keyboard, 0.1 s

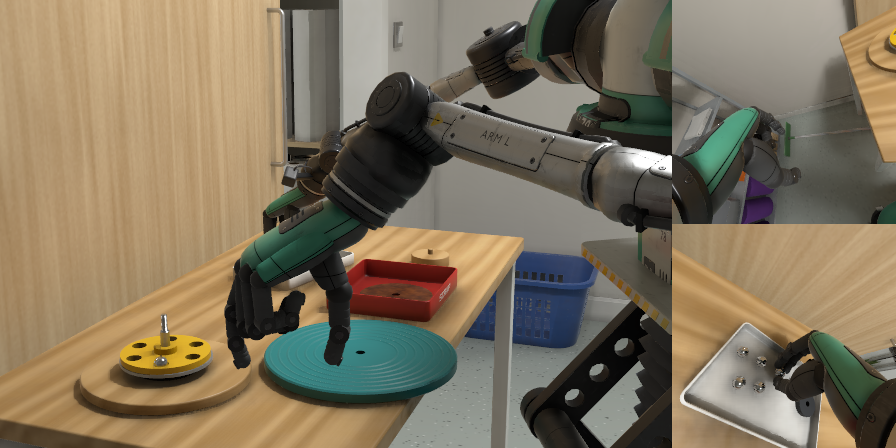R -95 464 1602, 2 100 1, -82 1 58, 10, tips 15 33 124, 24 59 126, 6 58 125, -10 40 62, -21 40 56. L -43 292 722, 0 100 0, 100 0 5, 40, tips 15 -9 124, 15 -85 126, 6 -44 74, -10 -40 66, -21 -39 60. Base. Camera 1292, 0 25 97, 100 1 0

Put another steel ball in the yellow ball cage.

R> a1 r25 s3 q2 x10 thumb -1 -1 0 ring 0 0 -2
